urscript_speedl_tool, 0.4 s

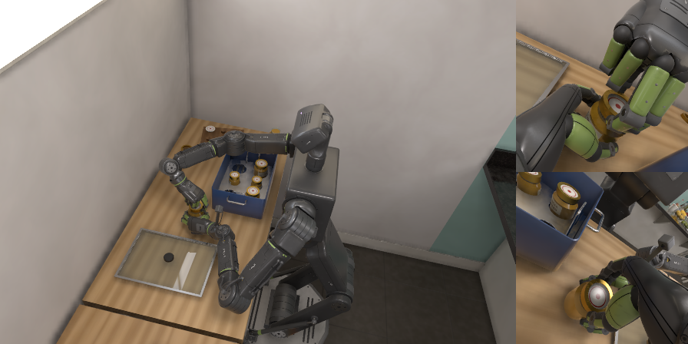R -155 1251 1124, 0 100 0, 94 0 -33, 51, tips 15 14 125, 24 80 126, 6 79 125, -10 43 56, -22 42 51. L -154 1305 1124, -15 44 89, 99 0 17, 61, tips 15 -9 124, 23 -84 125, 6 -86 125, -10 -43 56, -22 -42 51. Base. Camera 1348, 6 68 73, 100 -9 0

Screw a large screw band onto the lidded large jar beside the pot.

speedl(in_tool([0.000, 0.000, 0.001, -0.01, 0.01, 1.02]), a=5) # right
rq_move(159) # right
set_thumb([0.000, 0.000, 0.000]) # right
set_index([0.000, 0.000, 0.000]) # right
set_middle([0.000, 0.000, 0.000]) # right
set_ring([0.000, 0.000, 0.000]) # right
set_little([0.000, 0.000, 0.000]) # right
speedl(in_tool([0.000, 0.000, 0.000, 0.00, 0.00, 0.00]), a=5) # left
rq_move(132) # left
set_thumb([0.000, 0.000, 0.000]) # left
set_index([0.000, 0.000, 0.000]) # left
set_middle([0.000, 0.000, 0.000]) # left
set_ring([0.000, 0.000, 0.000]) # left
set_little([0.000, 0.000, 0.000]) # left
set_base([0.000, 0.000, 0.000])
